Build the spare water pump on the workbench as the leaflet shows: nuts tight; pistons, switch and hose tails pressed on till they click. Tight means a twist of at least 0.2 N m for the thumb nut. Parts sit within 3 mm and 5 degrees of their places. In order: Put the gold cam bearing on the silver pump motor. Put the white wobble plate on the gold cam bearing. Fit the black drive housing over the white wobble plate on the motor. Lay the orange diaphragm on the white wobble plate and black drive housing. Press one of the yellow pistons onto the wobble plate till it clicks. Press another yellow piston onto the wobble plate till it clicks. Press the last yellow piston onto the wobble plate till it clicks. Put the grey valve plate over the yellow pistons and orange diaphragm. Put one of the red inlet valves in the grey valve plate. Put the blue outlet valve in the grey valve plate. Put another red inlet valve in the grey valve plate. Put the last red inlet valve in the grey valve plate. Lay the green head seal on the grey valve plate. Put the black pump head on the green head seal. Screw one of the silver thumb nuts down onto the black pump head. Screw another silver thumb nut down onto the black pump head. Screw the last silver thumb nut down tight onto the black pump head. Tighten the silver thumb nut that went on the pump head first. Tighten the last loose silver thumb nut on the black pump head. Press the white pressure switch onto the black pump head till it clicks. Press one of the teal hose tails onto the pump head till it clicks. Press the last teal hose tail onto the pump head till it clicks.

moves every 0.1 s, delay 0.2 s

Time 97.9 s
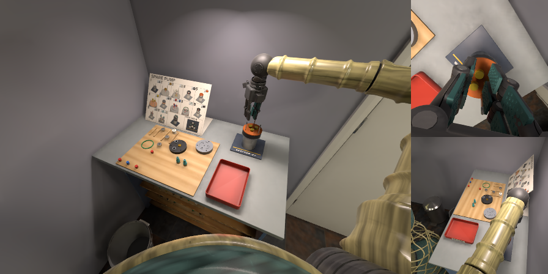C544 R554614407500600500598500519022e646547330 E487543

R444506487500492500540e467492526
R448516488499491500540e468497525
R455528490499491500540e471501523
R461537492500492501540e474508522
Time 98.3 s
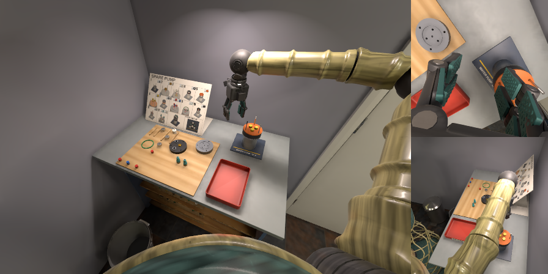C544 R532611402501600500596499529062e633541339 E487543

R466543493500492501532e477514521
R469545493500492501500e476515520
R472543494500494501500e477515518
R474539494501495500500e478514517
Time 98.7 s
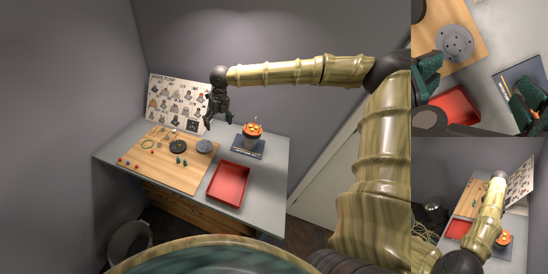C544 R514626398501600500591499540104e621543349 E487543

R478533494501496500500e481513514
R483527496500497501500
R489518498
R493510498
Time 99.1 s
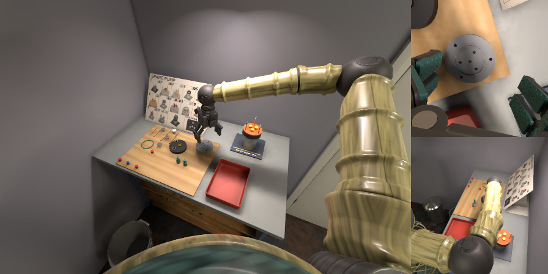C544 R503643395501600500588499548105e610549357 E487543

R497504499501499500500
hold
R500500500500500500500
hold
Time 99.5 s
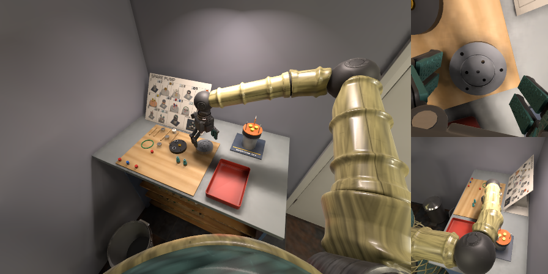C544 R499648395501600500587500549105e607551359 E487543

hold
R499504498500503500500
R499510498500506500500
R499518498500506500500e499509503
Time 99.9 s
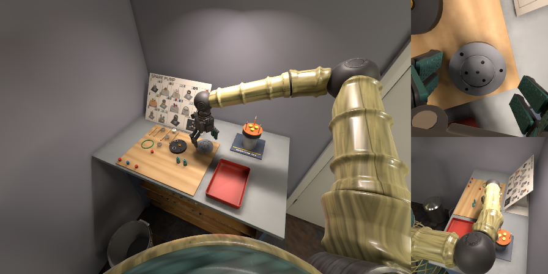C544 R499648395501600500587500549105e607551359 E487543

R499522498500505500500e498512504
R500518499
R500511500
R499505499
